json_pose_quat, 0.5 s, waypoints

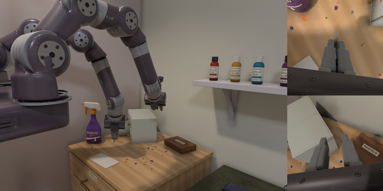R 644 -99 214, 71 39 -59, 48 -88 -1, 28. L 476 34 75, 29 36 -89, 70 -71 -6, 7. Camera -141 -693 436, 74 65 -16, 66 -75 1
{"right": {"position": [0.644, -0.099, 0.214], "rotation": [0.115, -0.863, -0.219, -0.440], "gripper": 0.028}, "left": {"position": [0.476, 0.034, 0.075], "rotation": [0.115, -0.900, -0.364, -0.209], "gripper": 0.007}}

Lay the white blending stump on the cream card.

{"right": {"position": [0.644, -0.100, 0.214]}, "left": {"position": [0.385, -0.003, 0.040], "rotation": [0.124, -0.856, -0.464, -0.192], "gripper": 0.006}}
